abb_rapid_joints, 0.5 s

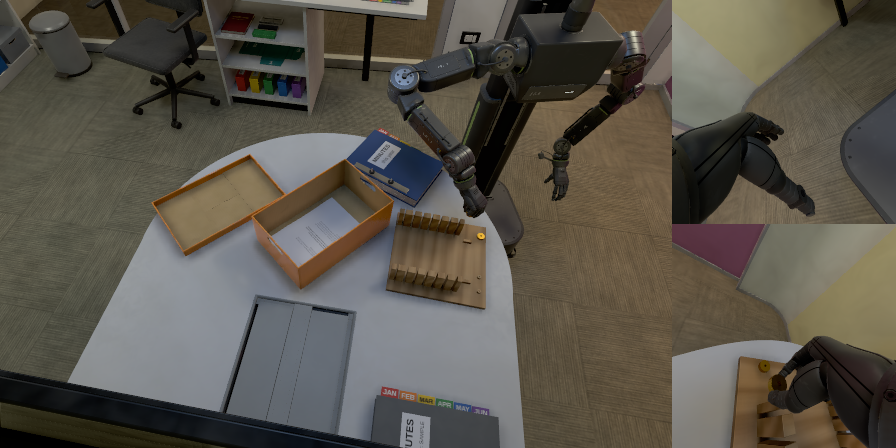R joints 26 81 -46 115 79 -39 -9, 441 -314 852, 1 0 -100, 78 62 1, 10, tips 12 23 105, 13 53 105, 6 38 53, -8 35 47, -18 34 43. L joints -26 42 -60 83 -68 -42 124, 106 245 502, 0 0 -100, -100 0 0, 81, tips 13 10 103, 18 -89 104, 3 -90 105, -11 -90 102, -24 -88 86. Torso joints 698. Base. Camera 1180 -835 1914, -57 7 -82, 10 100 1
T_ROB_R: MoveAbsJ [26.1,81.2,-45.8,115.3,79.2,-38.8,-9.0], vmax, fine, tool0;
T_ROB_R: g_MoveTo 10.0;
T_ROB_R: Set_thumb [12.5,22.8,104.8];
T_ROB_R: Set_index [12.7,52.8,105.5];
T_ROB_R: Set_middle [5.6,37.9,52.7];
T_ROB_R: Set_ring [-8.4,35.0,47.4];
T_ROB_R: Set_little [-18.2,34.4,43.3];
T_ROB_L: MoveAbsJ [-26.2,42.5,-60.1,83.3,-68.5,-41.9,123.8], vmax, fine, tool0;
T_ROB_L: g_MoveTo 80.6;
T_ROB_L: Set_thumb [12.6,10.3,103.3];
T_ROB_L: Set_index [17.7,-89.1,104.2];
T_ROB_L: Set_middle [3.4,-89.6,105.2];
T_ROB_L: Set_ring [-10.5,-90.1,102.1];
T_ROB_L: Set_little [-23.7,-87.9,85.7];
Set_torso [697.6];
Set_base [0.0,0.0,0.0];

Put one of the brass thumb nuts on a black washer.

T_ROB_R: MoveAbsJ [31.9,110.1,-74.8,130.3,42.7,-12.9,41.6], vmax, fine, tool0;
T_ROB_R: g_MoveTo 0.0;
T_ROB_R: Set_thumb [13.3,35.0,101.8];
T_ROB_R: Set_index [14.8,41.6,102.3];
T_ROB_R: Set_middle [5.5,37.9,52.6];
T_ROB_R: Set_ring [-8.5,35.1,47.2];
T_ROB_R: Set_little [-17.9,34.5,43.4];
T_ROB_L: MoveAbsJ [-26.2,42.4,-60.1,83.3,-68.5,-41.9,123.8], vmax, fine, tool0;
